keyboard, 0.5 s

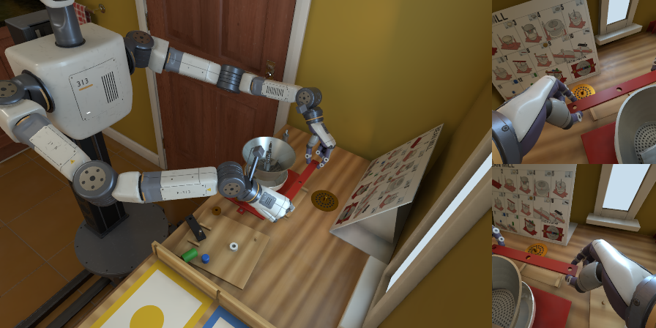R 163 743 612, 33 81 48, 83 0 -56, 11, tips 15 29 124, 15 66 125, 7 44 63, -10 42 56, -22 42 51. L 290 741 802, -22 91 -34, -83 0 55, 11, tips 15 -28 124, 15 -65 125, 6 -45 63, -10 -42 56, -22 -42 51. Base. Camera 1686, 5 69 72, 100 -8 0

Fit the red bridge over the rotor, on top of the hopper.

R> a30 r80 w17 x11 L> a29 r80 w17 x11
